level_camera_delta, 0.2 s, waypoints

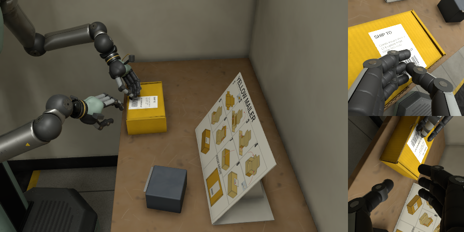R -231 786 919, 51 62 60, 39 -78 49, 40, tips 0 -30 145, 23 28 147, 0 28 146, -23 28 146. L -179 838 1097, 50 64 -59, -55 -29 -78, 0, tips 0 8 145, 23 -2 146, 0 -6 148, -23 -1 145. Base. Camera 942, -1 66 75, 100 2 0

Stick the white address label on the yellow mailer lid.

R501501498500500500501t500500500i500500500m500500500r500500500 L500490500500500500500t500498499i500501499m500503498r500499500 B500500500
